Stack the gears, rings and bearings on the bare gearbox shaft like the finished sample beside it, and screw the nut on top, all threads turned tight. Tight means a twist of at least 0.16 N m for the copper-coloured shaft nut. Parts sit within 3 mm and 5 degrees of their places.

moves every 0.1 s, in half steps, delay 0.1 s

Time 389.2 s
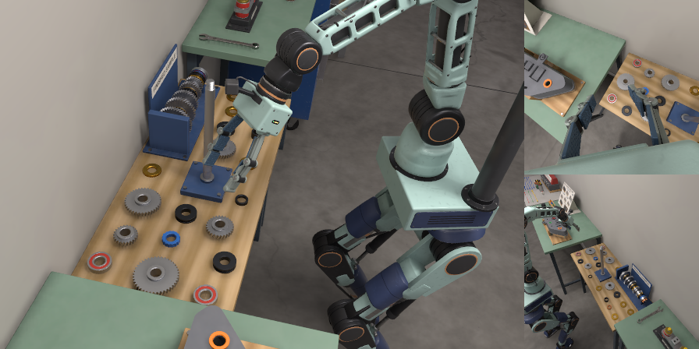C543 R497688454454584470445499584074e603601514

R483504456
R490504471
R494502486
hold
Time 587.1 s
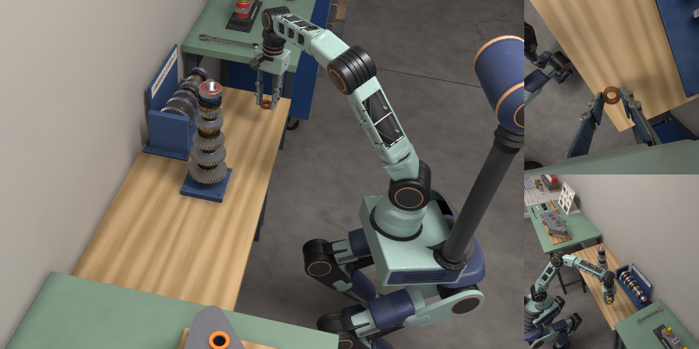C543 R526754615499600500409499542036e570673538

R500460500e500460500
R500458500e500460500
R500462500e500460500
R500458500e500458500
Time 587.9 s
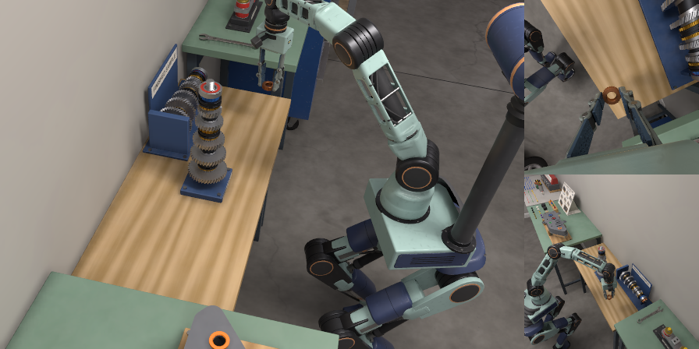C543 R526736615499600500409499542036e570655538

R500460500e500460500
R500460500e500462500
R500460500e500462500
R500464500e500462500
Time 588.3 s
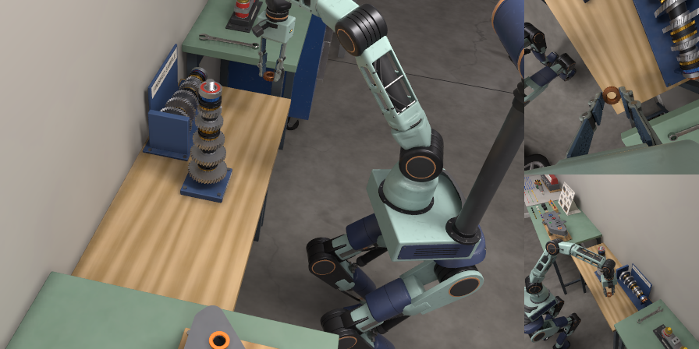C543 R526726615499600500409499542036e570645538

R500466500e499462502
R500474500e497464501
R500484500e497474501
hold
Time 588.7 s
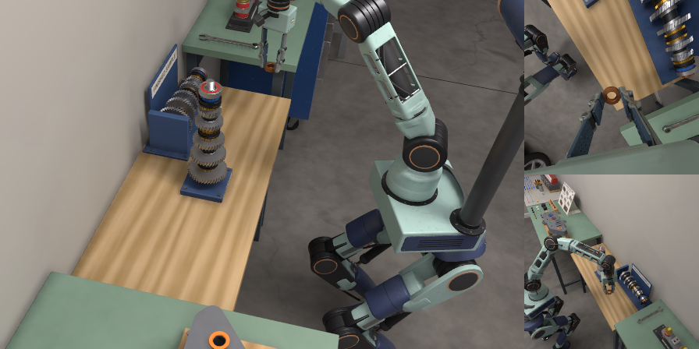C543 R526720615499600500409499542036e570637538

hold
hold
hold
hold
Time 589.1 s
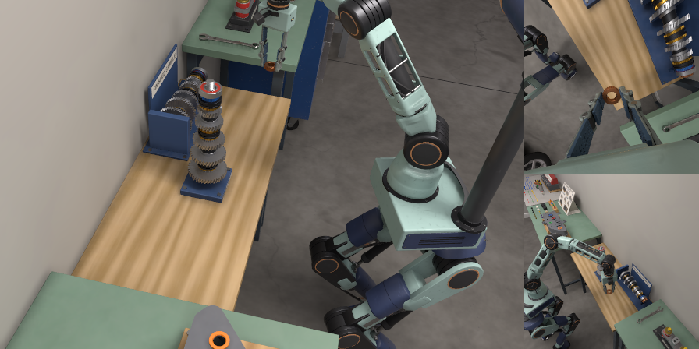C543 R526720615499600500409499542036e570637539

R498488495
R494478486500498500500
R486470473500494500500
R479464461500488500500
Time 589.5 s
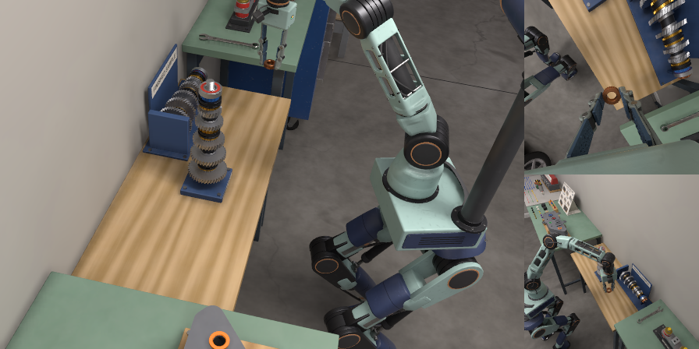C543 R525716613499600500409499541036e571636538

R472456447500480500500
R467450435498474499500
R466450433498468499500
R464452432500464500500
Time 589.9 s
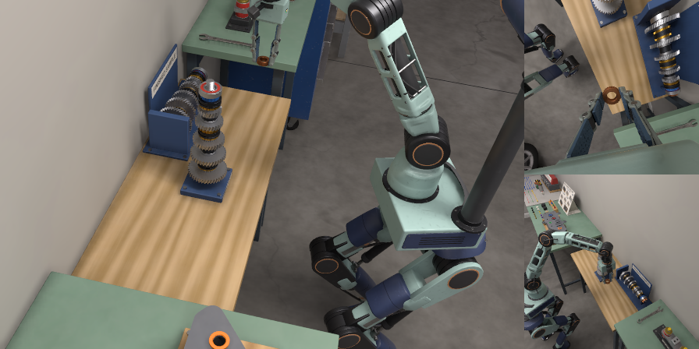C543 R519707600499600500403499525036e574633532

R466454433500464500500
R467456435498464499500e506494478
R469462441498466499500e501498480
R467462440497464501500
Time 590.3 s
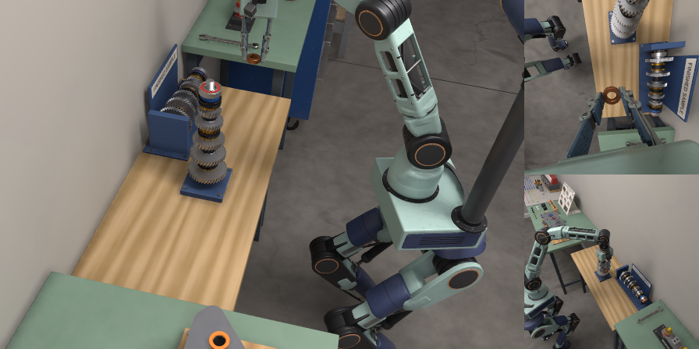C543 R511697586500600500400500498036e577630527

R468462438499464502500
R469464441500466500500
R466464437498464499500
R463464433498464499500
